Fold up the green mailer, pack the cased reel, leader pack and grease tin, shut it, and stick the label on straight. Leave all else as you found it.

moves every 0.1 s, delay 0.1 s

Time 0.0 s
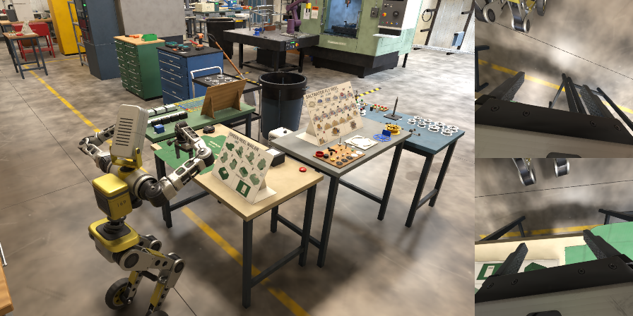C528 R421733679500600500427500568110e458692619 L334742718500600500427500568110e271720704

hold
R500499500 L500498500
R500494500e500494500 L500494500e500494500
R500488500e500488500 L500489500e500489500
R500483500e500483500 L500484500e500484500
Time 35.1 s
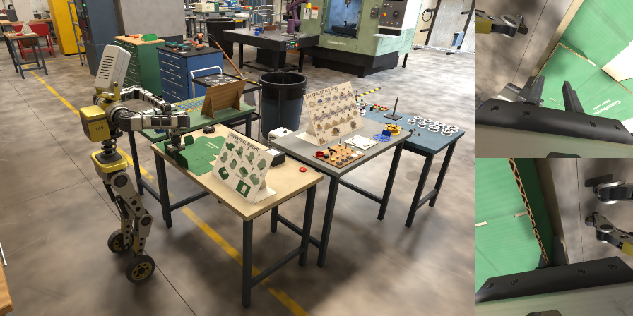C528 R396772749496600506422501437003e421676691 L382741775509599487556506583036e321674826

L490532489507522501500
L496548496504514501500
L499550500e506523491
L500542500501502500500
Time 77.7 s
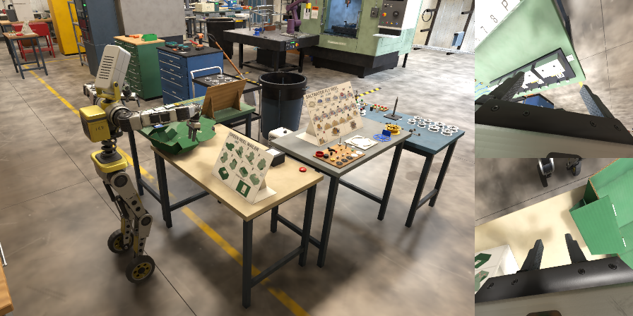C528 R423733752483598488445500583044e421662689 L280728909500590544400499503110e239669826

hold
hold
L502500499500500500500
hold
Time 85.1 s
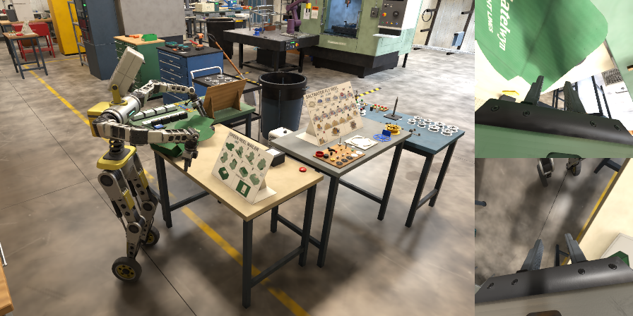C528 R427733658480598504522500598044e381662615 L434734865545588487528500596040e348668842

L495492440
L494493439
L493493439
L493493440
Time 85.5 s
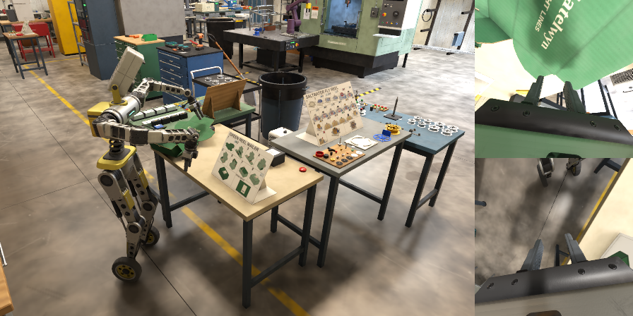C528 R427733658480598504522500598044e381662615 L432730840545588487528499596040e338665842

L494492441
L494492441
L494492441
L495495456
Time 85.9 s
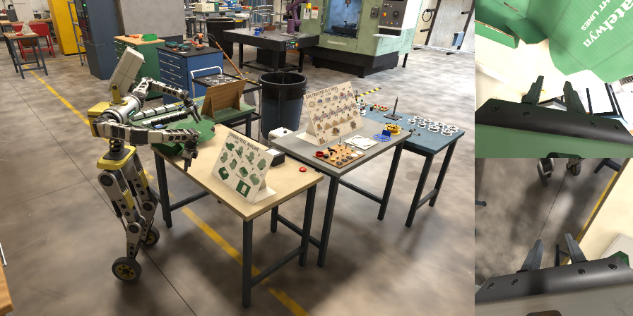C528 R427733658480598504522500598044e381662615 L430727815545588487528500596040e337663842

L498498479
hold
hold
hold
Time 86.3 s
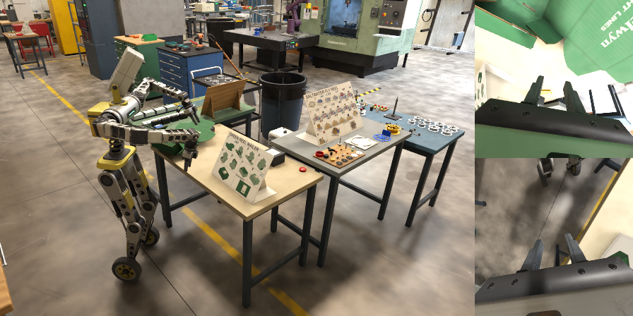C528 R427733658480598504522500598044e381662615 L429726806545588487528500596040e339664842

hold
hold
hold
B500500503
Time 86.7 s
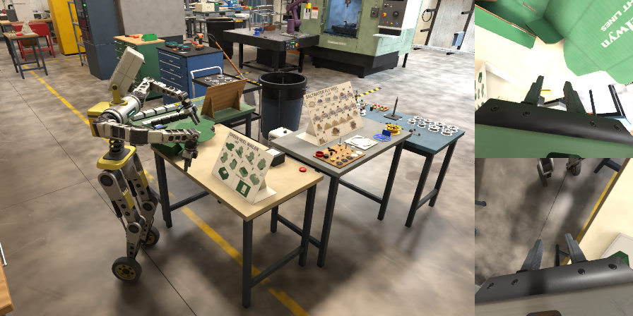C528 R427733658480598504522500598044e381662615 L429726807545588487528500596040e339664842

B499500512
B497500523
R500500501 L499500501 B496500535
B495500545
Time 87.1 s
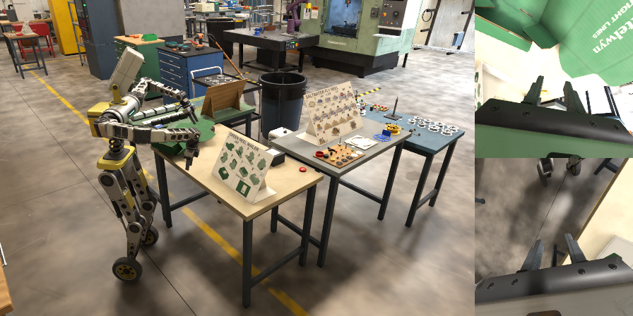C528 R429733663480598503518500598044e384662617 L424726812546588489524500597040e335664843

R500500501 L499500501 B494500555
R500500501 B493499563
L499500501 B493499570
R500500501 B492499575
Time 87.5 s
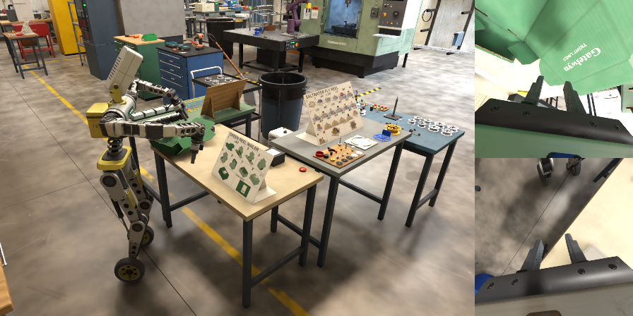C528 R434733683479598500501500600044e396662630 L403726829547588496507500600040e312664845

B491500578
L499500501 B491500580
B492499580
B492499578
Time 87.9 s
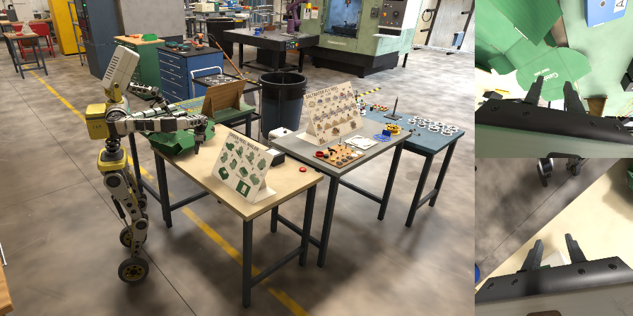C528 R434733712480598495477500597044e410662650 L370726847547588507484500599040e278664840

L501500499 B492499574
B492500569
B493500562
B495500553
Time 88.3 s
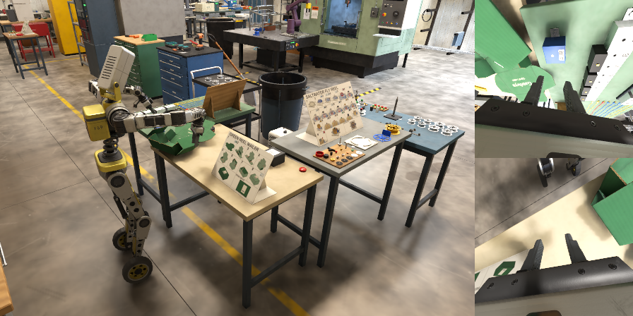C528 R429733737482598491457501590044e418662673 L338726855544588517463500593040e248664829

R501500499 B496500543
R501500499 L502500500 B497500533
B497500522
B499500510
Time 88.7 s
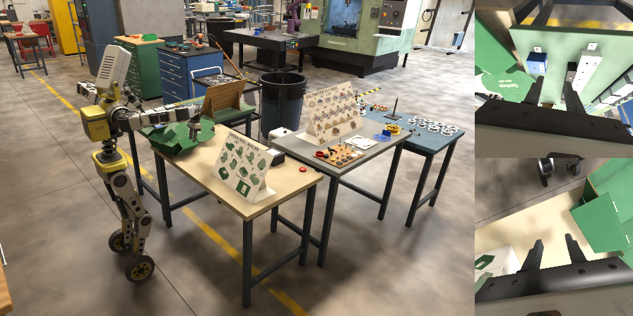C528 R423733751483598489446501584044e421662687 L319726857542588522452500588040e232664819

R501500499 L501500499
hold
L501500500
hold
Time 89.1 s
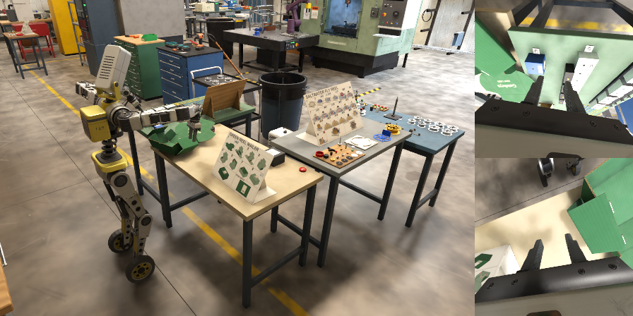C528 R423733751483598489446500584044e421662689 L318726857541588523451500587040e230664818

hold
hold
L521493484502508503500
L541486468504516507500
L551483460505520508500
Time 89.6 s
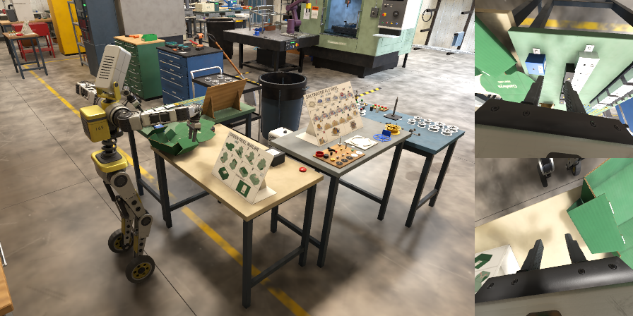C528 R423733751483598489446500584044e421662689 L321725855541589522455499589040e232665819

L551484461505520508500
L549485460505520508500
L547486458505520508500e563512524
L539493451505521508500e562507517
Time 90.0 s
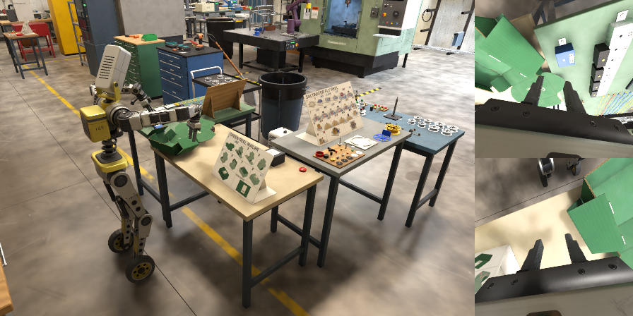C528 R423733751483598489446500584044e421662689 L343718838535592517483488598040e252672832

L529501444505522509500e558506511
L515511440505521509500e550507506
L504518438505520508500
L498521438505520507500
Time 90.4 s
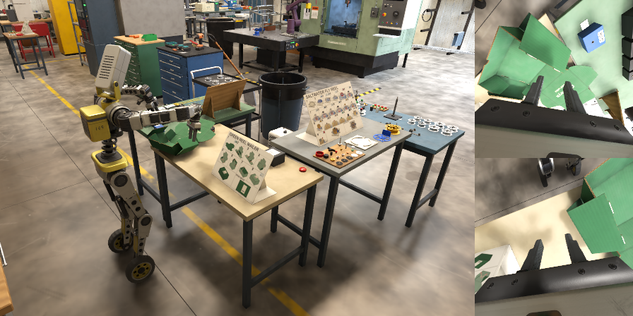C528 R423733751483598489446500584044e421662689 L356718816528595514516481597040e276675838

L496521438504520507500
L496522438504519508500
L496521442504517508500
L498513464503511505500
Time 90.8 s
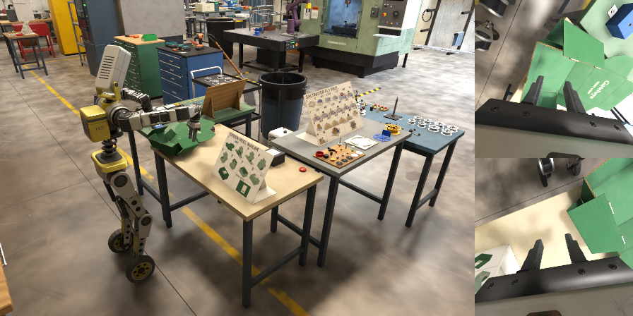C528 R423733751483598489446500584044e421662689 L355727789521597514545478586040e297680836

L499505487
hold
hold
hold
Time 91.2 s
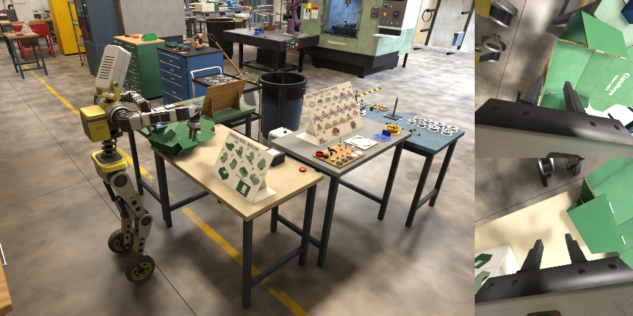C528 R423733752483598489446500584044e421662689 L355730780518597515554477581040e307683833

hold
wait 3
L501500500
hold
hold
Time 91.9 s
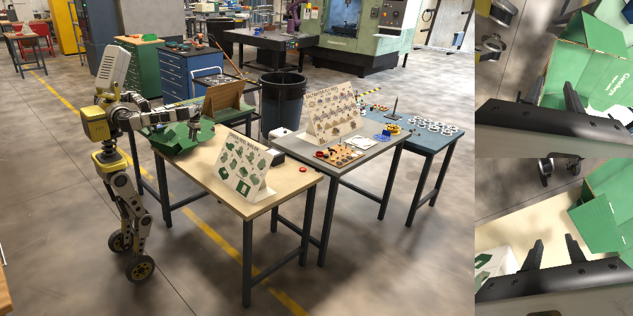C528 R423733751483598489446500584044e421662689 L355730780518597515554478581040e307683833

hold
L499519501502501498500
L498538503505501496500
L496547505506500496500e493521497
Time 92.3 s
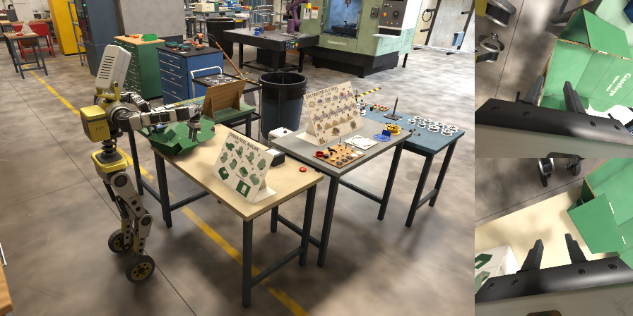C528 R423733751483598489446500584044e421662689 L355736780520597517555475580040e306685833

L497545505505500496500e493519496
L501541506503500497500e492517497
L505536509e493513497
L506534510
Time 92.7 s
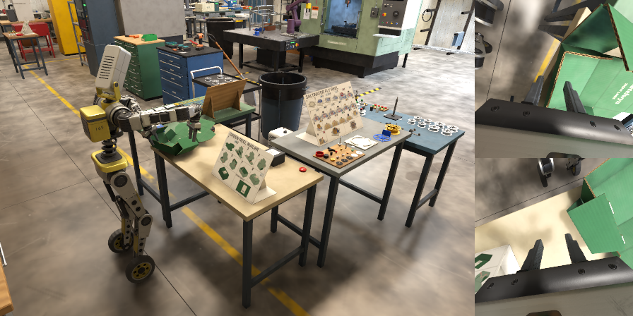C528 R423733751483598489446500584044e421662689 L355754783524594523553467578040e303693831

L506531509
L504519505
L502506502
hold
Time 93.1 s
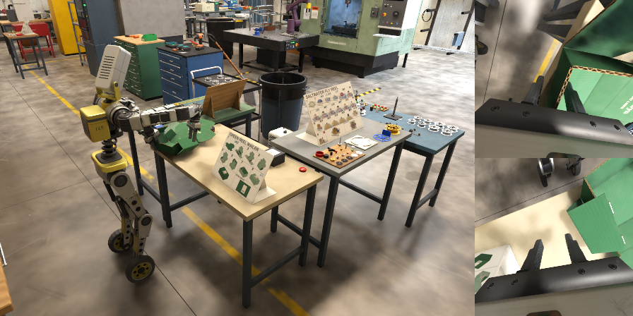C528 R423733751483598489446500584044e421662689 L357765786524594523553467578040e301697830

L499500500
hold
hold
L500500500500500500460
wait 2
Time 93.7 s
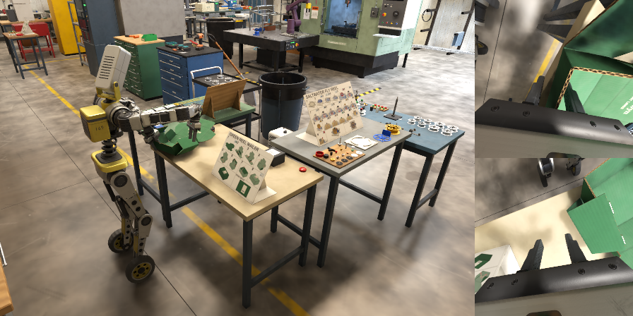C528 R423733751483598489446500584044e421662689 L356765786524594523553467578023e301697830

hold
hold
hold
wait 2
L500502500497500502500
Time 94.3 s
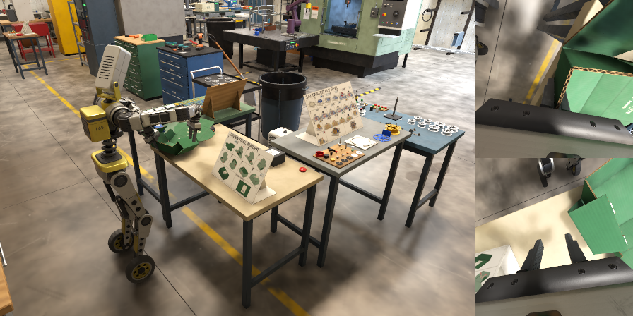C528 R423733751483598489446500584044e421662689 L356765786524594523553467578003e301697830

L500507500493500505500
L501510501489501508500
L501512501488501509500
L501511500488501509500
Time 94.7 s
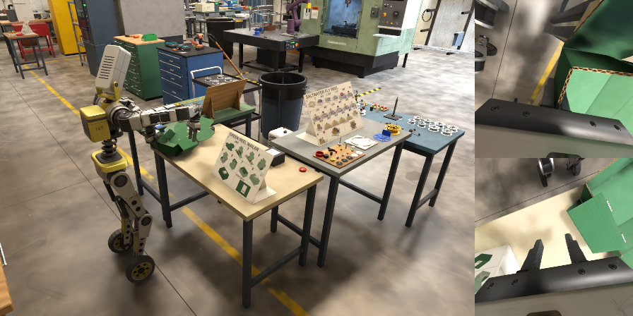C528 R423733751483598489446500584044e421662689 L356767786518597514556478580003e300697831

L500512500488501509500
L505509496490503507500
L513507490495507504500
L521507483499510501500
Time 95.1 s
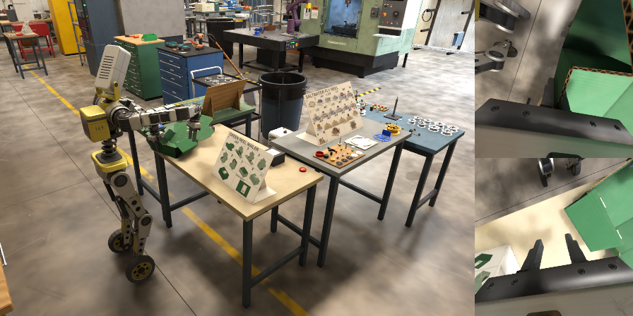C528 R423733751483598489446500584044e421662689 L357770786506600497559499581003e300696831

L523507481500512500500
L523507482500512500500
L522507482500512500500e527502486
L522507482500511500500
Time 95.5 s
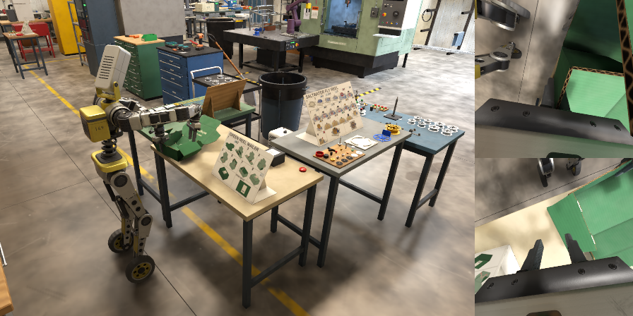C528 R423733751483598489446500584044e421662689 L367770779505600495570500571003e310697826

L522507482500511500500
L518507486500509500500
L509507492500506500500
hold
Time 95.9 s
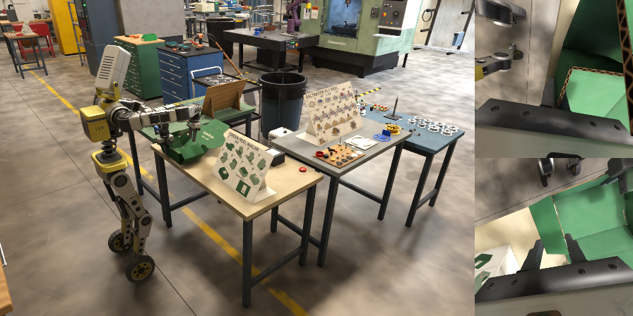C528 R423733751483598489446500584044e421662689 L376770773504600495579500561003e320697821

hold
R506500505504499495492
R513501510509497490500
R519502514511496487500
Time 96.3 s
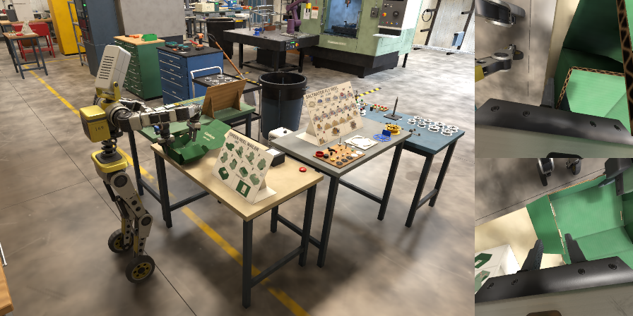C528 R424733752486599491445500584035e421662688 L377770772504600495580499560003e321697820

R522504517511496487500
R523511519511497487500
R522521518511497488500
R520532516510497489500e500512503
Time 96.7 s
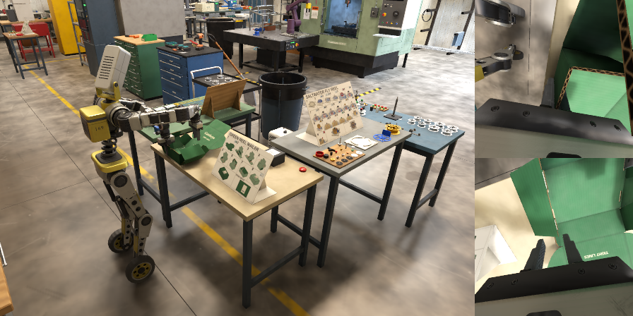C528 R432735759504600507441497580036e422662686 L377770772505600495580499560003e321697820

R518540515508497491500
R514545513
R510544510
R505529505
